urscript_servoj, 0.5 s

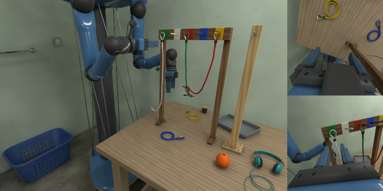R joints 15 1 125 93 -95 127, 426 -79 505, 16 99 0, 99 -16 0, 36. L joints -8 -6 118 0 -110 22, 394 173 203, 4 0 -100, 24 -97 1, 94. Torso joints 803. Base. Camera 928 -754 547, -60 72 -35, 77 64 -1
servoj([0.2613, 0.0251, 2.1899, 1.6316, -1.6561, 2.2194]) # right
rq_move(158) # right
servoj([-0.1383, -0.1021, 2.0536, -0.0024, -1.9153, 0.3844]) # left
rq_move(0) # left
set_torso([0.803])
set_base([0.000, 0.000, 0.0000])

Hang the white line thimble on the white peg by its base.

servoj([0.1608, 0.0232, 2.1860, 1.5804, -1.5805, 2.2036]) # right
set_base([0.000, 0.000, 0.0001])
